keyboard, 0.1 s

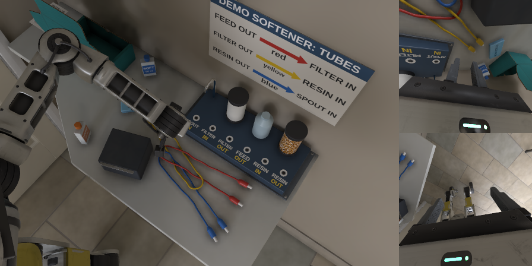R -42 736 -92, 0 100 0, 16 0 -99, 110. L -97 903 495, -13 84 53, -86 -36 37, 27. Base. Camera 1005, 0 90 44, 100 0 0

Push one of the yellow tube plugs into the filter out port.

L> a1 f3 w3 i2 q6 l2
